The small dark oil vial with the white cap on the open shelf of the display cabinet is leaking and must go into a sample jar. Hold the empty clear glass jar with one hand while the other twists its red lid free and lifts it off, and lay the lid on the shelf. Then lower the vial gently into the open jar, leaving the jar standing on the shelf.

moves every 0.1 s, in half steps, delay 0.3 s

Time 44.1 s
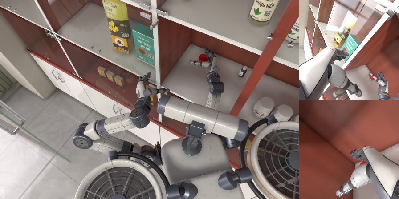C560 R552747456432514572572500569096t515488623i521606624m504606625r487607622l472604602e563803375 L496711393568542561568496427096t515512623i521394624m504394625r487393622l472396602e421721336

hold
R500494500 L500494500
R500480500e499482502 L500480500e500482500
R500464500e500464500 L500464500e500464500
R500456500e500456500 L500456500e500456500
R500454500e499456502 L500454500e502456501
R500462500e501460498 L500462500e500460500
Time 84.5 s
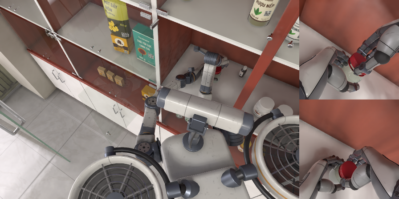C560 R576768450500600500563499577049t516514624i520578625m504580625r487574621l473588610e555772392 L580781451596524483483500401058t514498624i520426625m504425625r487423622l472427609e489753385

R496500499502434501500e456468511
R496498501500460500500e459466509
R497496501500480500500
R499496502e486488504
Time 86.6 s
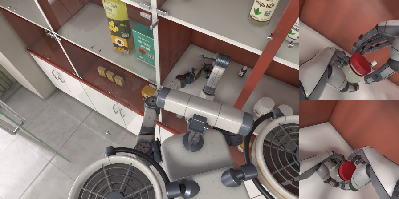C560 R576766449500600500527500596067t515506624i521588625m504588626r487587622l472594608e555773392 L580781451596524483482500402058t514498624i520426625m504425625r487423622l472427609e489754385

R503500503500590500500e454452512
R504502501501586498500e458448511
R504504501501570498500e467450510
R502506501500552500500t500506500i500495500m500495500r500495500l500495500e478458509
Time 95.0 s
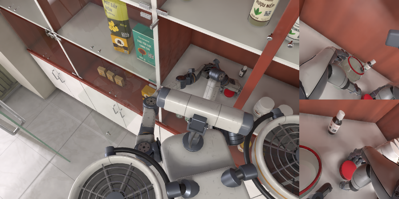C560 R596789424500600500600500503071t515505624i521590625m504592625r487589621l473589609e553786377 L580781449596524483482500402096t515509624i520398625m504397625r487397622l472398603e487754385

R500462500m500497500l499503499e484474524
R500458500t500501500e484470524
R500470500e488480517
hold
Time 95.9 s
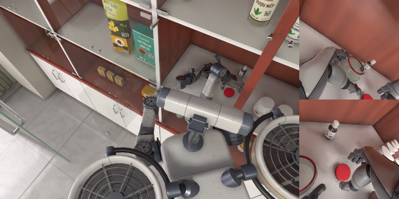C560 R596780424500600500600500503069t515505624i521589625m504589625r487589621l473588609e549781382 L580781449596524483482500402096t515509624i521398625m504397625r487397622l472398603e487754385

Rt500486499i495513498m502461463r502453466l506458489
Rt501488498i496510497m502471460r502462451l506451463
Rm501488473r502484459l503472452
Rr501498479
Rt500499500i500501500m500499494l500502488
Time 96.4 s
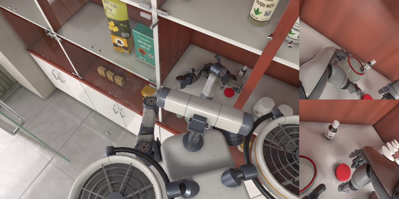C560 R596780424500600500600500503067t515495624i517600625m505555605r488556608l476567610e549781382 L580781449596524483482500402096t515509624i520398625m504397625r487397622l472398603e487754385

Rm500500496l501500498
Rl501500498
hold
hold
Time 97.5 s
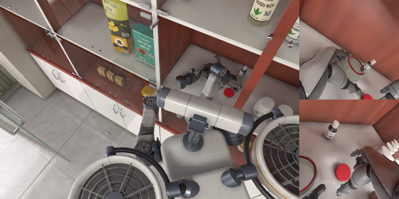C560 R596780425500600501600500502067t515490624i515602625m506543575r490540566l479539560e549780382 L580781449596524483482500402096t515509624i521397625m504397625r487396622l472397603e487754385

R530478516517536493500t500513500i500495500 L505476491515482488500
R527480520515538492500t500510500i500495500 L501472490517478487500
R522484522515538488500t500503500i500495500m500500499r500500499 L494468492517474487500
R516488527515538486500i500498500 L483466494513472487500
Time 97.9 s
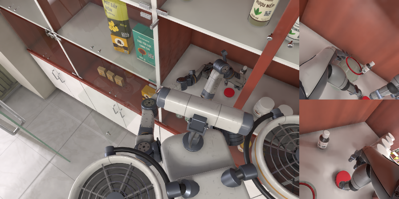C560 R601776427503599510598499482040t515507624i515581626m506543575r490540566l479539560e552777387 L581779449597521489488505401096t514512623i521395624m504395625r487394622l472396602e484758383

R509490528514538484500t500504499i500495499 L468464496508474490500
R503490528514538484500t501514498i501487498m500500498r500501498l500500498 L455466496503476492500e480536472
R497490528514538484500t500501500i500499500m500500501r500500501l500499500 L444472496498480493500e461516485
R493486527513538485500t499497501i499505501r500500501l500500501e489464520 L437480498495484490500
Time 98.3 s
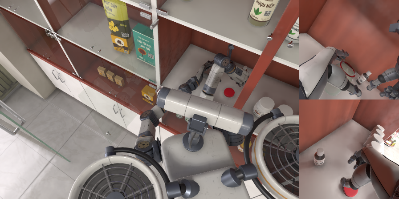C560 R606772433515597518589495455029t515515624i515576626m506543574r490540566l479539560e554773391 L580772447599512509507516402096t514512623i521395624m504395625r487394622l472396602e484774375

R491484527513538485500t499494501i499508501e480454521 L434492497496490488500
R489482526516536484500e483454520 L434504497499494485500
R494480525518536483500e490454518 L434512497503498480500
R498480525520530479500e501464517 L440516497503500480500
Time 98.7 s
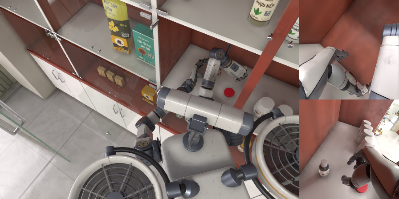C560 R607769439532592520571490430023t515519624i516573625m506543574r490540566l479539559e554767395 L568766447597507525524515404096t515512623i521395624m504395625r487394622l472396602e477779370

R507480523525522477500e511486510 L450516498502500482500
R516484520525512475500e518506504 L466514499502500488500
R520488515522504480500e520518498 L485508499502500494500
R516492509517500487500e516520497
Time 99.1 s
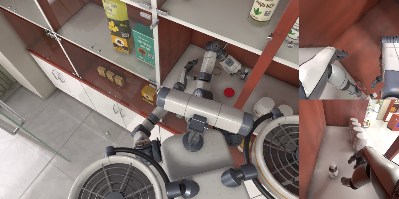C560 R606765444550584520549492413027t515517624i515576626m506543575r490540566l479539560e552758399 L554767447596494528528512405096t515512623i521395624m504395625r487394622l472396602e471786361

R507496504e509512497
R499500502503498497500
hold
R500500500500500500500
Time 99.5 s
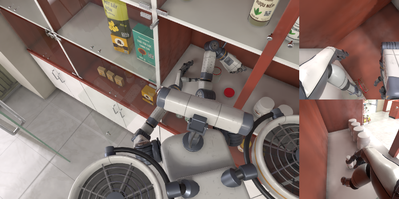C560 R610762448563572530543499410027t515517624i515576626m506543575r490540566l479539560e555760399 L549769447595489528529511405096t515512623i521395624m504395625r487394622l472396602e471789357

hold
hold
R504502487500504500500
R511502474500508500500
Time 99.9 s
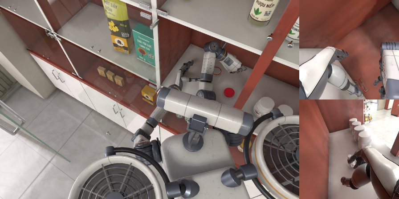C560 R610761448564570531544500410027t515517624i515576626m506543575r490540566l479539560e556761399 L549769447595489528529511405096t515512623i521395624m504395625r487394622l472396602e471789357

R515504463499512502500
R516502457499514502500e495514490
R518502453500514500500e491514491
R518504453498514499500e493514489
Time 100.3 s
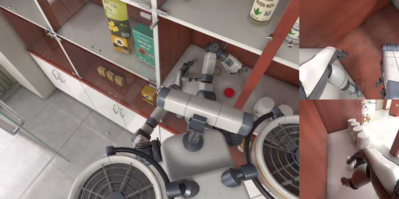C560 R611762446564571529541500409027t515517624i515576626m506543575r490540566l479539560e556763399 L549769447595489528529511405096t515512623i521395624m504395625r487394622l472396602e471789357

R515504461498512499500e498512493
R513502468500510500500e499508496
R506500483500506500500
hold
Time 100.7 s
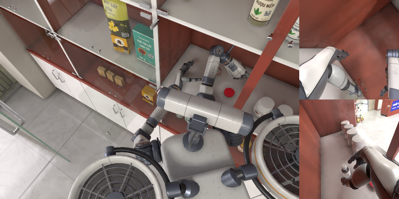C560 R615762436567571523532500405027t515517624i515576626m506543575r490540566l479539560e555766396 L549769447595489528529511405096t515512623i521395624m504395625r487394622l472396602e471789357

hold
hold
R509510503
R518520504e517510499
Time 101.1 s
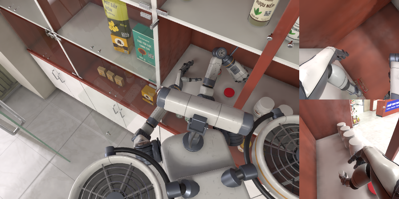C560 R617763431568571520528500404027t515517624i515576626m506543575r490540566l479539560e555767396 L549769447595489528529511405096t515512623i521395624m504395625r487394622l472396602e471789357

R522526505e524516497
R523528506e525516496
R522524505501500498500e520512496
R517522506
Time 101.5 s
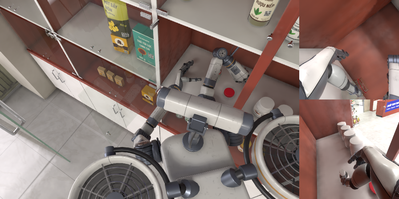C560 R619765432568571519528500404027t515517624i515576626m506543575r490540566l479539560e556768396 L549769447595489528529511405096t515512623i521395624m504395625r487394622l472396602e471789357

R513516504
R509512503
R506506502
hold
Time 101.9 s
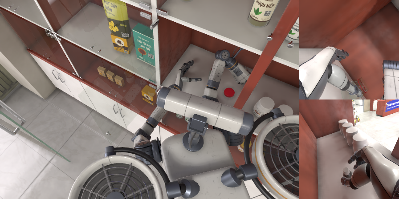C560 R623770433568570519527500404027t515517624i515576626m506543575r490540566l479539560e561771395 L549769447595489528529511405096t515512623i521395624m504395625r487394622l472396602e471789357

hold
Rt500506500i500495500
hold
Rt500506500i500495500
Rt500505500i500494500
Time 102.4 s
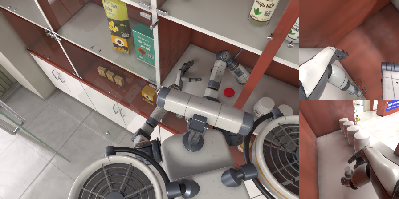C560 R625772433568570519527500404027t515517624i515576626m506543575r490540566l479539560e561771395 L549769447595489528529511405096t515512623i521395624m504395625r487394622l472396602e471789357

Rt500504500i500494500
Rt500504500i500494500
Rt500504500i500494500
Rt500505500i500494500
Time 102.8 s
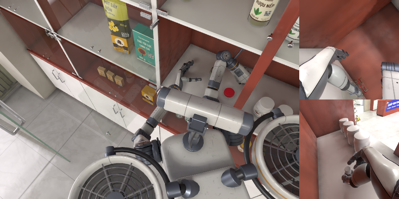C560 R625772433568570519527500404017t515524624i515570626m506543574r490540566l479539560e561771395 L549769447595489528529511405096t515512623i521395624m504395625r487394622l472396602e471789357

Rt500505500i500493500
Rt500500499i500498500
Rt500504499i501494498m500500499r500500499l500500499
Rt501509497i502490496m500500497r500500497l500500497
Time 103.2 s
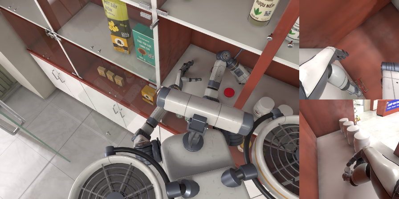C560 R625771433568570519527500404009t515529625i516563626m506543574r490540566l479539560e561771395 L549769447595489528529511405096t515512623i521395624m504395625r487394622l472396602e471789357

Rt501512497i501490496l501500497
Rt501513497i501490497m500500497r500500497
Rt501512497m500500497r500500497l501501498
Ri502489497m500500497l501500498
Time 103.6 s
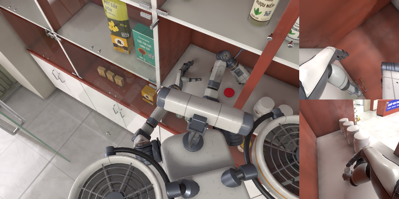C560 R625771433568570519527500404008t515529624i516561625m506543573r490540565l478539559e561771395 L549769447595489528529511405096t515512623i521395624m504395625r487394622l472396602e471789357

Rm500500497r500500497l500500498
R500498500i502488496m500500497r500500497l500500498
R500480500m500500497l500500498
R498458499m500500497r500501497l500501498
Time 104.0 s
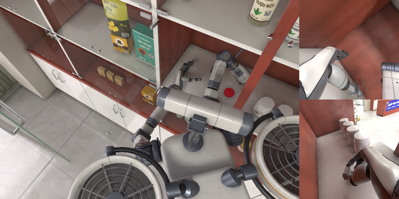C560 R625771433568570519527500404007t515530624i516561626m506543569r490540561l479540555e561771395 L549769447595489528529511405096t515512623i521395624m504395625r487394622l472396602e471789357

R496438501500498500500
R489426503500496500500t501512497m500501497l500501498
R473428506500488500500r499501499
R458438511500480500500
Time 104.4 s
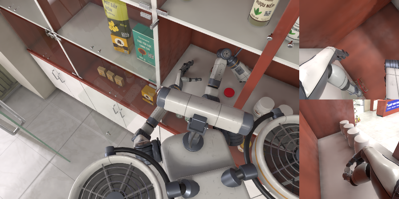C560 R624766433568571520528500404007t515530624i516561625m506544566r490541558l479540553e562769396 L549769447595489528529511405096t515512623i521395624m504395625r487394622l472396602e471789357

R447450514500476500500
R440458516500472500500r500502499l500501500
R438468515500470500500
R437474517500470500500
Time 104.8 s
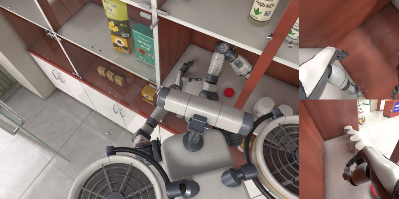C560 R617751436565571527538500408007t515530624i516561625m506545563r490541556l478541551e559763399 L549769447595489528529511405096t515512623i521395624m504395625r487394622l472396602e471789357

R437480517500470500500e470502488
R435484518500468500500e475506487
R435490518500468500500e473508485
R435494518500468500500e473506485
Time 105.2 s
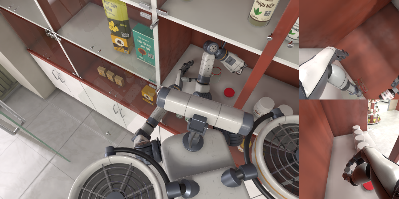C560 R604744440557571541558500418007t515530624i516561625m506545563r490543556l478542551e551761397 L549769447595489528529511405096t515512623i521395624m504395625r487394622l472396602e471789357

R435498518500468500500e478508484
R435500518500468500500e480508485
R446500516500474500500e483506488
R460500512500480500500e490504492
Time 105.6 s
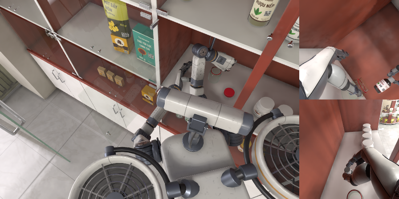C560 R589742444546571554576500435007t515530624i516561625m506545563r490543556l478542551e545762394 L549769447595489528529511405096t515512623i521395624m504395625r487394622l472396602e471789357

R478500508500488500500
R493500502
hold
hold
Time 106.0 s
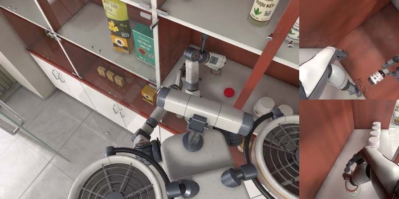C560 R578742447536571561586500449007t515530624i516561625m506545563r490543556l478542551e542764392 L549769447595489528529511405096t515512623i521395624m504395625r487394622l472396602e471789357

R502510501
R503522503
R503528503e511520493
R502530501e513522494
